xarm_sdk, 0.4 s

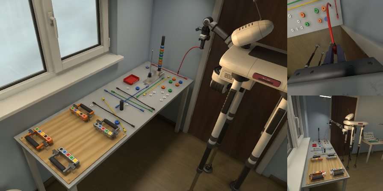R 569 -375 387, -1 1 -100, 1 -100 -1, 12. Base. Camera -74 1374 1155, 45 -66 -60, -79 -61 7
arm.set_servo_cartesian([569.1, -374.7, 386.9, -179.5, 0.5, 0.7])
arm.set_gripper_position(95)
base.move(0.0, 0.0, 0.0)

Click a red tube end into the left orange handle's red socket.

arm.set_servo_cartesian([569.5, -374.2, 387.1, -179.5, 0.4, 0.7])
arm.set_gripper_position(1)
base.move(3.7, 23.4, 0.0)
